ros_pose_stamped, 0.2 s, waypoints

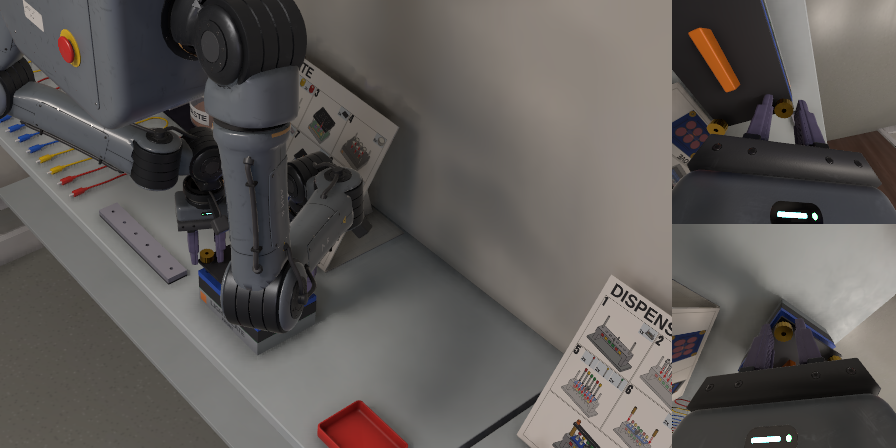R 264 -90 112, 0 0 -100, -69 -72 0, 32. L 164 57 112, -1 0 -100, -88 47 1, 32. Base. Camera -608 -1149 1381, 51 58 -64, 77 -63 4
right_pose: {position: {x: 0.2636, y: -0.0899, z: 0.1123}, orientation: {x: -0.927, y: 0.374, z: 0.000, w: 0.002}}
right_gripper: {position: 0.0322}
left_pose: {position: {x: 0.1636, y: 0.0572, z: 0.1118}, orientation: {x: 0.516, y: -0.857, z: -0.002, w: 0.002}}
left_gripper: {position: 0.0322}
base: {forward: 0.0000, left: 0.0000, turn_left: 0.000}

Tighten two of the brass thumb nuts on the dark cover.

right_pose: {position: {x: 0.2644, y: -0.0893, z: 0.1123}, orientation: {x: -0.990, y: 0.139, z: 0.000, w: 0.002}}
left_pose: {position: {x: 0.1642, y: 0.0564, z: 0.1118}, orientation: {x: 0.705, y: -0.710, z: -0.001, w: 0.002}}
base: {forward: 0.0001, left: 0.0000, turn_left: 0.000}
